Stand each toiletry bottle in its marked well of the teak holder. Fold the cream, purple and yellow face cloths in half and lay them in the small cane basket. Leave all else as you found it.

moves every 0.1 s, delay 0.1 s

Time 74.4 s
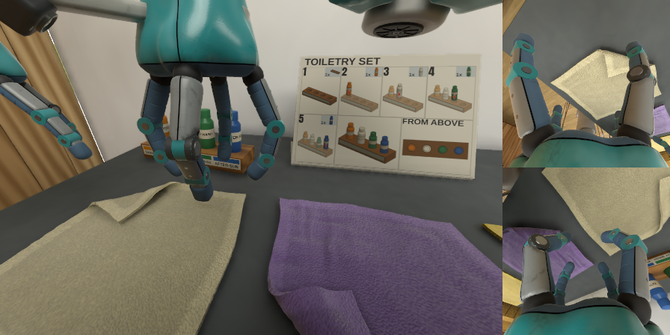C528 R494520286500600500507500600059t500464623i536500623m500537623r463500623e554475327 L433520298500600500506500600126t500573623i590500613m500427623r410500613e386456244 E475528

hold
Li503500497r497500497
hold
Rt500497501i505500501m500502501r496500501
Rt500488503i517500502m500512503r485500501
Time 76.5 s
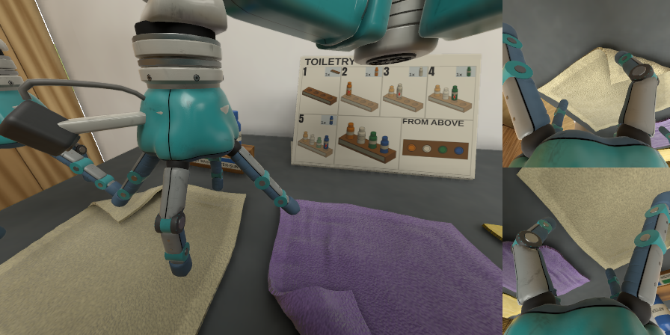C528 R489535287500600500505500600104t500440623i595500610m500557623r406500611e551484325 L438535296500600500505500600102t500559624i597500608m500444624r403500608e387464247 E475528

Rt500509501i499500501m500488501r499500499 Lt500499500i499500501m500500499r501500501
Rt500501500i501500499m500497500r496500497
Ri502500498m500503500r497500497 Lm500489499
Ri502500498m500502499r496500496 Lt500501500m500499500
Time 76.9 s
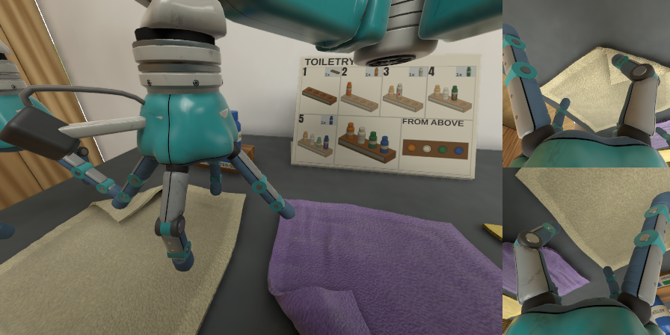C528 R489535287500600500505500600091t500446624i594500610m500550624r408500612e551484325 L438535296500600500505500600094t500555624i596500609m500448624r404500609e387464247 E475528

R501502499t500507500m500491499 L501502500t500491500m500511500
R502509498500501500500t500513500 L502508500500501500500t500485500
R503513498500502500500t500513500m500488500 L503513500500502500500m500511500
R503513498500502500500t500509500m500488500 L502514500m500512500
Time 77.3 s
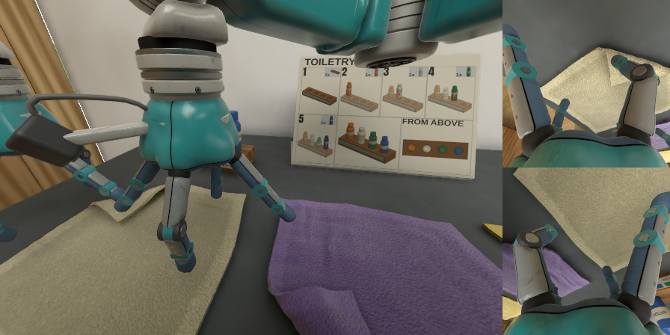C528 R490538287500600500506500600080t500452623i594500610m500545623r408500612e552486325 L439538296500600500506500600080t500547624i596500609m500454623r404500609e388466248 E475528

R502512498m500488500 L502512500500501500500m500512500
R502511498t500503500m500488500 L501510500t500497500m500512500
R501509499t500510500m500495500 L501509500t500491500m500507500
R500508499t500512500m500495500 L501509499t500488500m500506500
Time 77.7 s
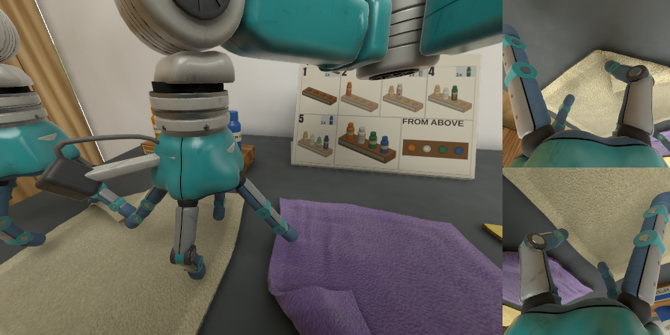C528 R491543286500600500508500600060t500459623i594500610m500533623r408500612e553490324 L439543297500600500508500600062t500541624i596500609m500466623r404500609e389469249 E475528

R500508499t500506500m500499500 L500508499m500502500
R501507500t500502499i501500499m500491498r497500497 L500506499t500491497i499500500m500517495r501500501
R501505499t500503500i502500498m500498500r496500497 L500504499t500496500i500500499m500502500r500500499
R500504499t500506499i501500499m500495499r497500497 L500504499t500489497i499500500m500515495r501500500
